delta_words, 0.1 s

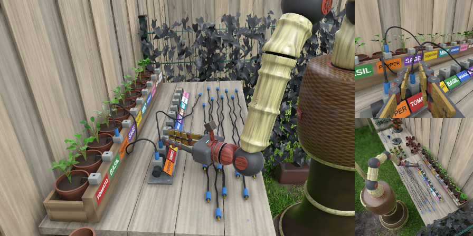R -58 477 796, -77 8 64, 64 -2 77, 22. Base. Camera 579, -3 45 89, 100 7 0

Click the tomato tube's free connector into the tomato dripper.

R right 21 up 21 away 6 tipnear 4 cw 10 tipright 4 B500500500
